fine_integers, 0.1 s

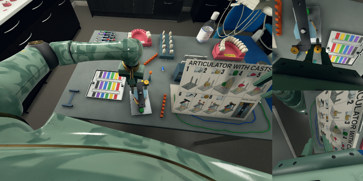R 368 -312 306, 0 0 -100, 96 27 0, 32. L 407 120 118, 1 1 -100, -8 100 1, 24. Base. Head 15 60. Camera 102 17 592, 48 13 -87, 26 -97 0
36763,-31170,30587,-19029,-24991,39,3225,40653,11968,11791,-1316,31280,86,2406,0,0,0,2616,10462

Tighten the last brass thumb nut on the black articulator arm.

36754,-31184,30579,-19029,-24992,35,3225,40613,11923,11748,-1035,31344,72,3906,4,-11,3,2610,10449
